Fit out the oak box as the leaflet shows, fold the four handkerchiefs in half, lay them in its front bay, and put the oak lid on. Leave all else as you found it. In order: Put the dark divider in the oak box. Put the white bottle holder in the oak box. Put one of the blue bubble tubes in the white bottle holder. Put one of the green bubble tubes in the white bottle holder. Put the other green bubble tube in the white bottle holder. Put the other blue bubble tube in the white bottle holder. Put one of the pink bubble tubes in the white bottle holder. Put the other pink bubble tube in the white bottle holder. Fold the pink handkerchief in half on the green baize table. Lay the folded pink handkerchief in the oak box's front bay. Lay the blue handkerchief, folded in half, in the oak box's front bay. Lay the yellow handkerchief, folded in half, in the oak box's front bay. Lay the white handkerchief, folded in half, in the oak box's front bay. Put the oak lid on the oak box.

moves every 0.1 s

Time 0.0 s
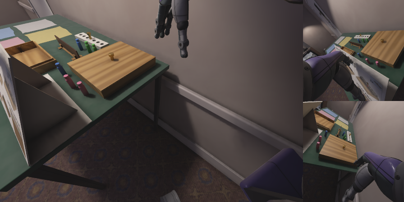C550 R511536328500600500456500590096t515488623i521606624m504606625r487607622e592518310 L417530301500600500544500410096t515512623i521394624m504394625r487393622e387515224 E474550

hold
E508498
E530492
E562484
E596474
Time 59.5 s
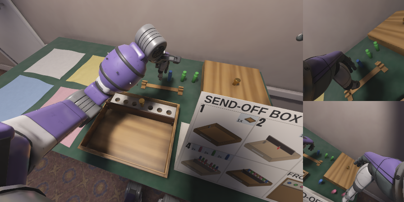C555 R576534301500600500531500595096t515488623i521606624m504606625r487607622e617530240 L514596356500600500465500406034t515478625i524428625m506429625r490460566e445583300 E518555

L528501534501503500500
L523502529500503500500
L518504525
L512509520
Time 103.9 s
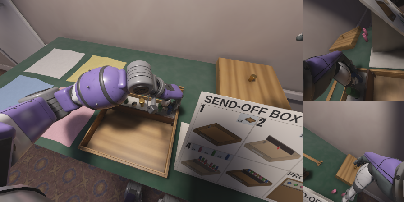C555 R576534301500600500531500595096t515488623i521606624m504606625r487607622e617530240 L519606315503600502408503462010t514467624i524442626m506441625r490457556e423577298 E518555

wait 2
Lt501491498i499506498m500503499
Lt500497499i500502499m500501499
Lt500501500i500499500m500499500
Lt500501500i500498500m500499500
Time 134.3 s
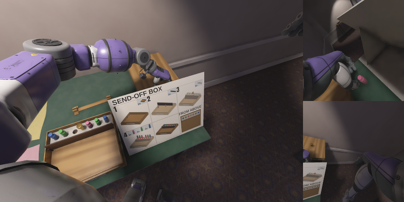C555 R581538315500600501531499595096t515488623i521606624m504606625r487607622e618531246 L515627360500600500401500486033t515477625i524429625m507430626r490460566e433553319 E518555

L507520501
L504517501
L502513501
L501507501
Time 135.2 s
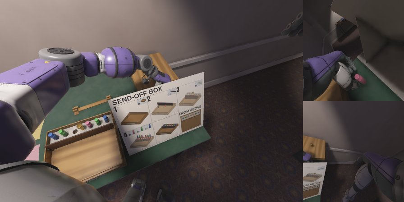C555 R581538315500600501531499595096t515488623i521606624m504606625r487607622e618531246 L516635361500600500401500486033t515477625i524429625m507430626r490460566e438558319 E518555

L500511501
L500510501
L500508500
L500507500
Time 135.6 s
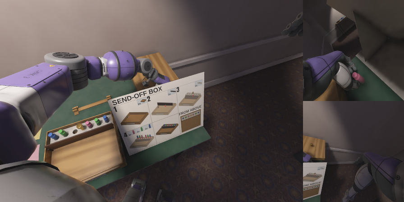C555 R581538315500600501531499595096t515488623i521606624m504606625r487607622e618531246 L516639361500600500401500486033t515477625i524429625m507430626r490460566e440561318 E518555

hold
L500502500
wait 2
Lt500496500i500502500m500504500
Lt500494500i500504500m500506500
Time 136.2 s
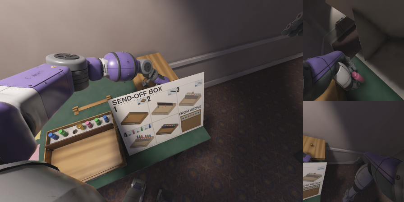C555 R581538315500600501531499595096t515488623i521606624m504606625r487607622e618531246 L516640361500600500401500486031t515477625i524430625m507430626r490460566e440562317 E518555

Lt500494500i500504500m500506500
Lt500495500i500504500m500506500
Lt500495500i500504500m500506500
Lt500496500i500504500m500506500
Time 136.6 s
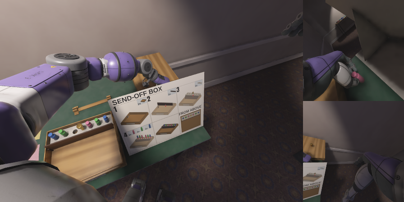C555 R581538315500600501531499595096t515488623i521606624m504606625r487607622e618531246 L516640361500600500401500486018t515470625i524435625m507438626r490460566e440562317 E518555

Lt500495499i500504500m500506499
Lt500495499i500504500m500506499
Lt499500500i500505500m500501499
Li500505500
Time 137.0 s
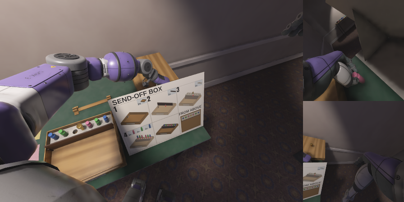C555 R581538315500600501531499595096t515488623i521606624m504606625r487607622e618531246 L516640361500600500401500486012t515468625i524439626m507442626r490460566e440562317 E518555

Lt500497499i500501500m499503499
Lt501491497i499501499m499505498r500500499
Lt501489497i499501499m499506498r500500497
Li499503498
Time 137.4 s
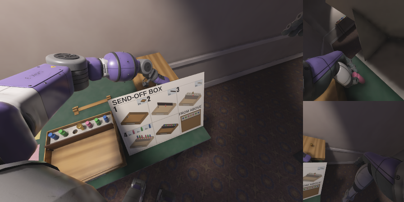C555 R581538315500600501531499595096t515488623i521606624m504606625r487607622e618531246 L516640361500600500401500486011t515467624i524439625m506443625r490459565e440562317 E518555

Lt501492498r500500497
Li499504499r500500497
Lt500492498
L500499500m500504499r500500497
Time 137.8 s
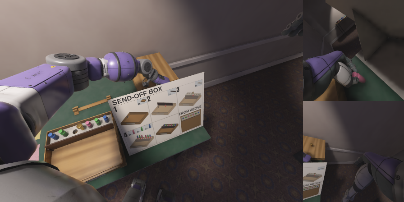C555 R581538315500600501531499595096t515488623i521606624m504606625r487607622e618531246 L516640361500600500401500486010t516467624i523439625m506444625r490459561e440562317 E518555

L500493500
L500486501r500499497
L500481502
L499478502e494485505
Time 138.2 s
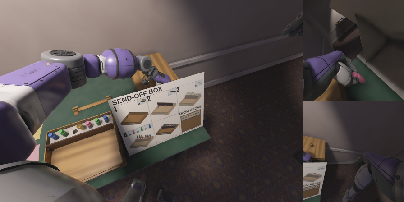C555 R581538315500600501531499595096t515488623i521606624m504606625r487607622e618531246 L516635362500600500401500486010t516466624i523439626m506443626r490459558e438559318 E518555

L495478501i499505498r500499499
L489480499
L480485496500499500500
L470490493500498500500
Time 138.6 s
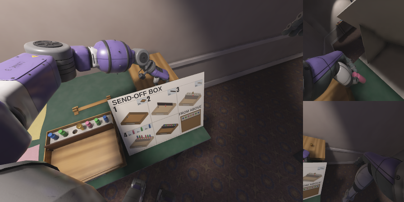C555 R581538315500600501531499595096t515488623i521606624m504606625r487607622e618531246 L511627361500600500401500485010t516467624i523440625m506444626r490458557e432553318 E518555

L461492491499497500500
L456492490499497500500e460488486
L455492490500497500500t499490497r500499499
L454492489500497500500t499492498
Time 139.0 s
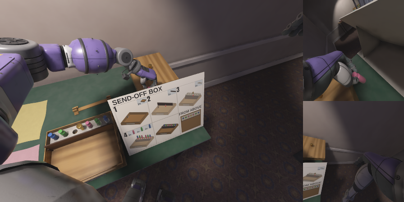C555 R581538315500600501531499595096t515488623i521606624m504606625r487607622e618531246 L494623357500600501402500481010t515467624i523440625m506444626r490457557e415549313 E518555

L453492488499498500500
L453492489499498500500
L453492490500497500500t500491497
L454492490500497500500t500490497m500505498
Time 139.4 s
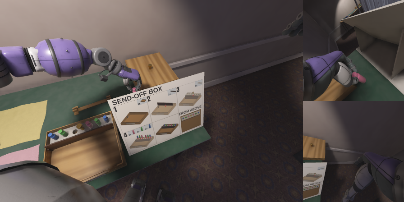C555 R581538315500600501531499595096t515488623i521606624m504606625r487607622e618531246 L474620352500600500403501477010t515467624i523440625m506444626r490457556e400545302 E518555

L454493489499498501500
L454493488499497501500
L459495487499491500500i499505499
L462497486500486500500
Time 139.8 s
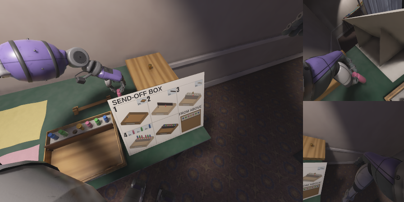C555 R581538315500600501531499595096t515488623i521606624m504606625r487607622e618531246 L455617347500600500405500470010t515466624i523440625m506444626r490457556e389540290 E518555

L465499486500484500500
L466501485500483500500t500490497i499506498
L466500485499483500500t500489497m500505497
L465500484499483500500
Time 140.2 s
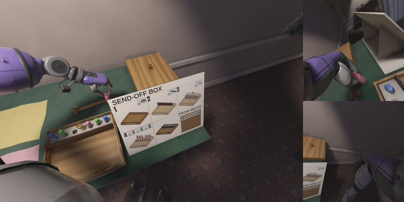C555 R581538315500600501531499595096t515488623i521606624m504606625r487607622e618531246 L440617341500600500415500448009t515466624i523440625m506444626r490457556e381535277 E518555

L466500485500483500500
L465500485500482500500
L466500485500482500500e492489470
L466500485500483501500
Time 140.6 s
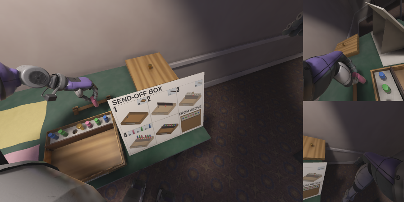C555 R581538315500600501531499595096t515488623i521606624m504606625r487607622e618531246 L426617334500600500431500427010t515466624i523440625m506443625r490457556e377529264 E518555

L466500485500483501500
L465501485500483500500
L465500485500483500500
L466500484500483500500
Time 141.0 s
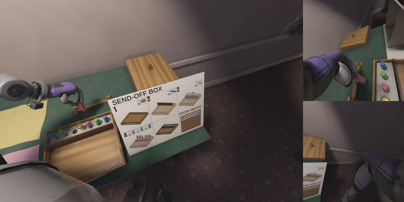C555 R581538315500600501531499595096t515488623i521606624m504606625r487607622e618531246 L411617328500600500451500413010t515466624i523440625m506443625r490457556e376524253 E518555

L471500478500483500500e499494469
L478501471500483500500
L487501466500485500500
L495502463500487501500
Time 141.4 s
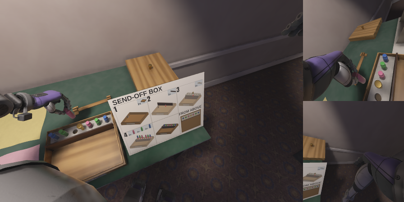C555 R581538315500600501531499595096t515488623i521606624m504606625r487607622e618531246 L402617317500600500474500404010t515466624i523440625m506443625r490457556e376524238 E518555

L499503468500489500500
L500506476500491500500
L500510485499495500500
L500514492
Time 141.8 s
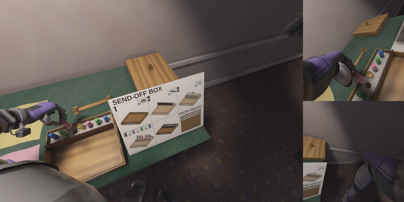C555 R581538315500600501531499595096t515488623i521606624m504606625r487607622e618531246 L401619306500600500486500401009t515466624i523440625m506443625r490457556e379530223 E518555

L499515497
L500516499
L500516500500500500500
L500516500
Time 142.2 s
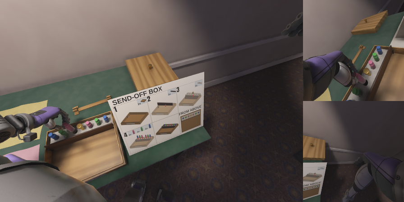C555 R581538315500600501531499595096t515488623i521606624m504606625r487607622e618531246 L401626305500600500486500401009t515466624i523440625m506443625r490457556e379535224 E518555

L500514500
L500511500
L500507500
hold
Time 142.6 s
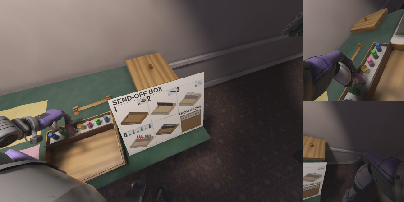C555 R581538315500600501531499595096t515488623i521606624m504606625r487607622e618531246 L401631305500600500486500401009t515466624i523440625m506443625r490457556e379539224 E518555

hold
hold
L500500499502500502500
L500501499503500503500
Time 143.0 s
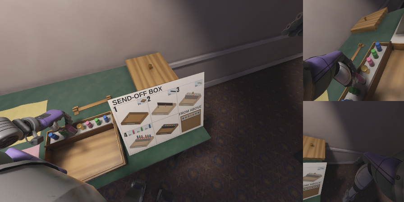C555 R581538315500600501531499595096t515488623i521606624m504606625r487607622e618531246 L401631305498600501486501401009t515466624i523440625m506443625r490457556e379539223 E518555

L500503499503500502500
L501505500
L500507500
L500508500
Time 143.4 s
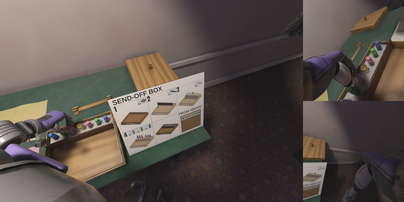C555 R581538315500600501531499595096t515488623i521606624m504606625r487607622e618531246 L401634305497600503486503401009t515466624i523440625m506443625r490457556e380543221 E518555

L500508500
L500508500i499506498m500504499
L500508500
L500507500t499491497
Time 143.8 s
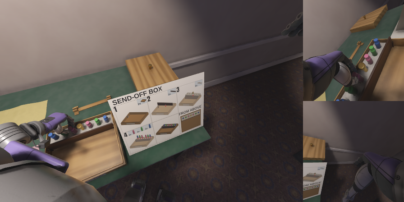C555 R581538315500600501531499595096t515488623i521606624m504606625r487607622e618531246 L401637305497600503486503401010t515466624i523440625m506443626r490457556e381546222 E518555

L500504500t499493497i499505498m500504498
Lt499493498
Lt500492498
hold
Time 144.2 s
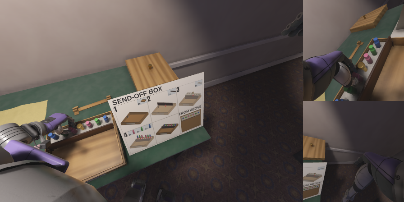C555 R581538315500600501531499595096t515488623i521606624m504606625r487607622e618531246 L401638305497600503486503401010t514467624i523441625m506443626r490457556e381547222 E518555

Lt501493498i500503499m500502499
Lt500498500i500501500m500501500
Lt500501500i500499500m500499500
Lt500502500m500499500
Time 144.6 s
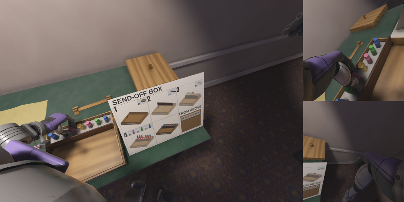C555 R581538315500600501531499595096t515488623i521606624m504606625r487607622e618531246 L401638305497600503486503401012t513468625i524440625m506442626r490457556e381547222 E518555

Lt500502500i500498500m500498500
Lt500502500i500497500m500497500
Lt500505500i500494500m500493500r500501501
Lt501506500i500493500m500490499r500501505
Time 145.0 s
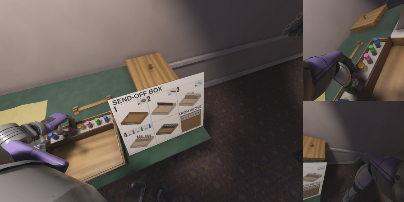C555 R581538315500600501531499595096t515488623i521606624m504606625r487607622e618531246 L401638305497600503486503401021t513472624i523435625m506437626r490457557e381547222 E518555

Lr500503507
Lt501502500r500502507
Lr500501505
hold
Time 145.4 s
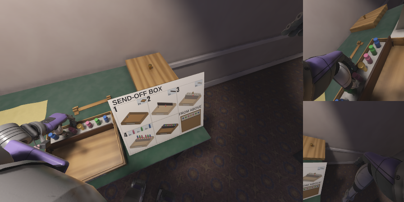C555 R581538315500600501531499595096t515488623i521606624m504606625r487607622e618531246 L401638305497600503486503401029t514475624i524431625m506431625r490460565e381547222 E518555

hold
Lr500500501
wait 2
L500494500e501498495
L500487500e500492494
L500482500e499488498
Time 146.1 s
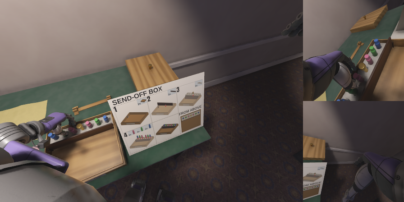C555 R581538315500600501531499595096t515488623i521606624m504606625r487607622e618531246 L401635305497600503486503401029t514475624i524431625m506431625r490460566e381546220 E518555

L500479500e498483498
L498479501e498482499
L495478502e497478501
L491477504500501500500e495470507
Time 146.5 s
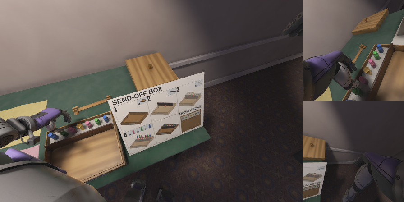C555 R581538315500600501531499595096t515488623i521606624m504606625r487607622e618531246 L400626305497600503486503401029t514475624i524431625m506431625r490460566e380538220 E518555

L487476505499503500500e494461514
L484475507499504500500e496456520
L483474508499504499500e499452524
L483476508500504499500e502449530
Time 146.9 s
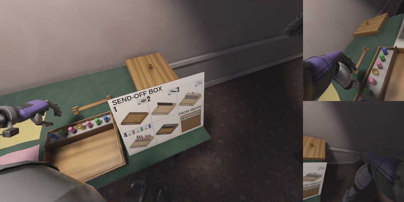C555 R581538315500600501531500595096t515488623i521606624m504606625r487607622e618531246 L394615307498600502481501402029t514475624i524431625m506431625r490460566e378519228 E518555

L485480507500503500500
L487484506499502500500
L488485505499502500500e513457543
L489485505500502499500e514465537
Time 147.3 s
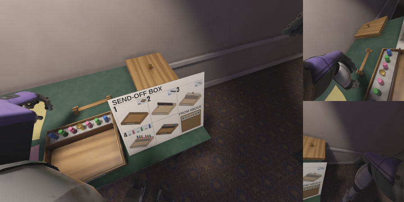C555 R581538315500600501531499595096t515488623i521606624m504606625r487607622e618531246 L389608310498600502478501403029t514475624i524431625m506431625r490460566e382499244 E518555

L484480506500503499500e518467536
L481475507499504499500
L482475508498504500500
L485479507499504500500
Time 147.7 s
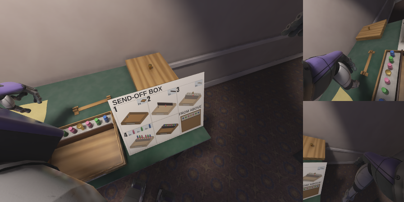C555 R581538315500600501531499595096t515488623i521606624m504606625r487607622e618531246 L382598314499600501473501404029t514475624i524431625m506431625r490460566e390487259 E518555

L488485505
L492490503500502499500
L495495501
L498498500
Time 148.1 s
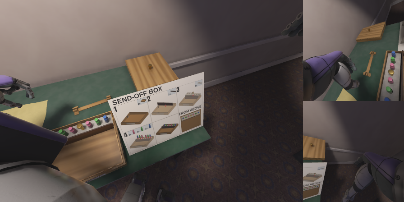C555 R581538315500600501531499595096t515488623i521606624m504606625r487607622e618531246 L379594315500600500469501405029t514475624i524431625m506431625r490460566e393484263 E518555

hold
hold
hold
B495503506
B484509517
